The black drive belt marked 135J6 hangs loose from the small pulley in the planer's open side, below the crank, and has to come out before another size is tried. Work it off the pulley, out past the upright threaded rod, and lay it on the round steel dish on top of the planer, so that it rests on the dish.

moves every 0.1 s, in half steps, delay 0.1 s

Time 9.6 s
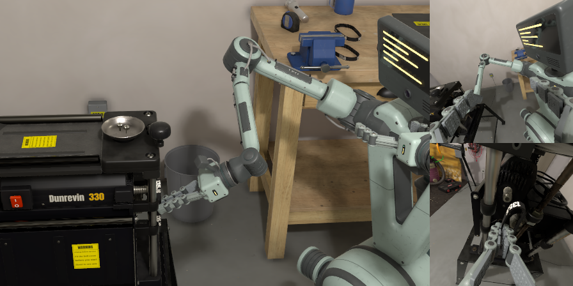C532 R480747568414550493490498599003e525685652 L594670540472522593596509527116e651732478

R532476501482516495500
R528472501478518493500
R526468500475520494500e501496506
R523462501474522493500e502498504
R521458501472524492500
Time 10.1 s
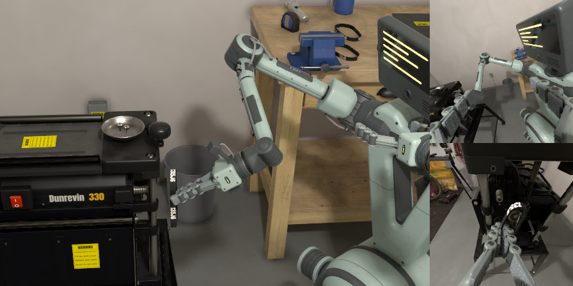C532 R489739569416553496507518598003e526682651 L594670540472522593596509527116e651732478

R520454498471524493500
R518452497471522493500
R515450498471522493500
R513448499471524493500e513472501
R513446499473524495500e517466499
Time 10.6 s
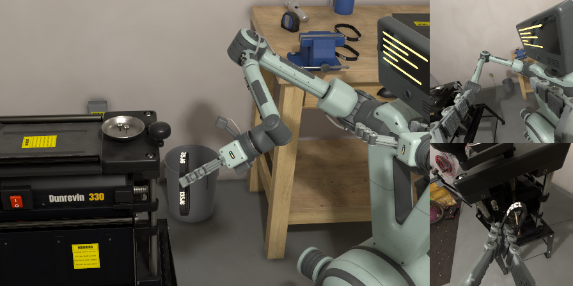C532 R494726568419559499530543585003e528679652 L594670540472522593596509527116e651732478

R513444499473524495500e513474501
R510444499471522493500
R508442498471522493500
R508442498471524493500
R507442500472524496500e507488500
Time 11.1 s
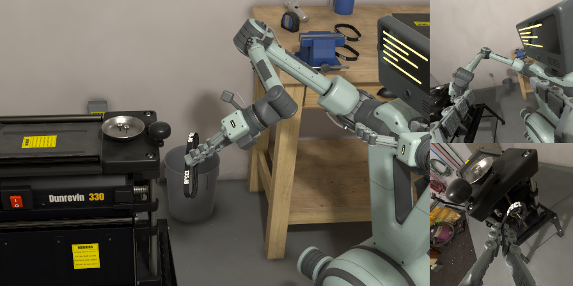C532 R497710568423564500550561561003e532672653 L594670540472522593596509527116e651732478

R504442500472522496500e506492502
R503444502471522493500
R503444502471524493500
R502444501471524493500
R497446501473524495500e507490497
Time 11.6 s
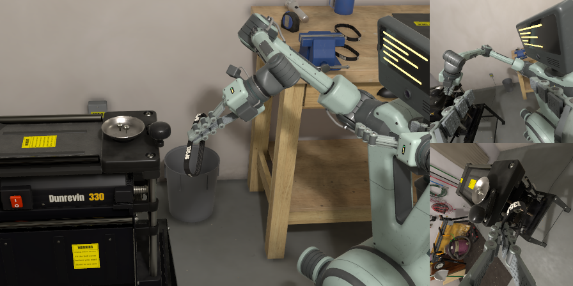C532 R498694568427568498564571530003e535668653 L594670540472522593596509527116e651732478

R495448504473524495500e505492496
R492452505473524495500e507492500
R491452506473524495500e507490500
R489454507473524495500e506492502
R485458509473524495500
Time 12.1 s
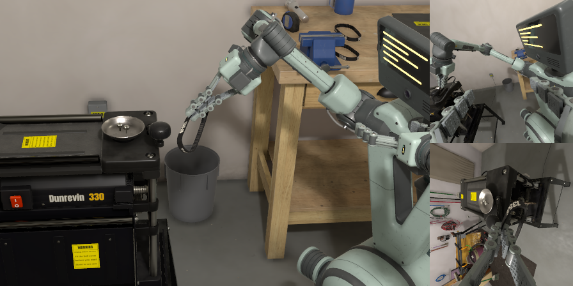C532 R496680570430572496572569494003e537665652 L594670540472522593596509527116e651732478

R482464510473526495500
R479468510473526495500
R475472513474526496500
R472476515475526494500
R472482515475528494500e497504498
